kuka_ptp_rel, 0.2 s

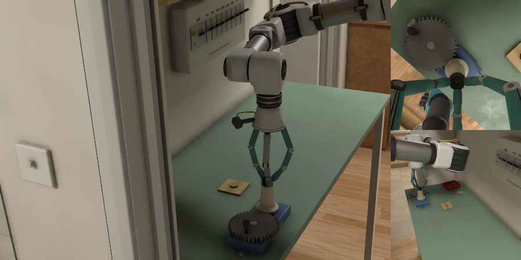R joints 74 27 -86 99 -104 90 -4, 442 1 122, -1 0 -100, -24 -97 0, 17, tips 0 -15 197, 15 11 198, -7 7 197. Torso joints 480. Base. Camera 562 1262 844, 4 -91 -42, -100 -2 -6

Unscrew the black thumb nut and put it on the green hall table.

PTP_REL {A1 1.32, A2 -0.19, A3 -1.68, A4 0.00, A5 0.74, A6 -1.12, A7 -22.74}
GRIP(1.3)
SET_middle({middle_x -1.5, middle_y -1.1, middle_z 0.8})
